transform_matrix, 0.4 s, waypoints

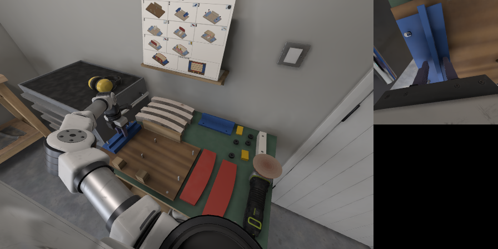R 610 558 62, 1 0 -100, -10 -99 0, 36. Base. Head 22 45. Camera 246 31 662, 66 27 -71, 37 -93 0
matrix: 0.995 -0.102 0.006 0.610 -0.102 -0.995 0.001 0.558 0.006 -0.002 -1.000 0.062; gripper: 0.036
base: 0.000 0.000 0.000
head: 0.384 0.784

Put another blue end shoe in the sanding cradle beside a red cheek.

matrix: 0.949 -0.315 0.016 0.617 -0.315 -0.949 0.015 0.546 0.010 -0.020 -1.000 0.105
head: 0.382 0.784
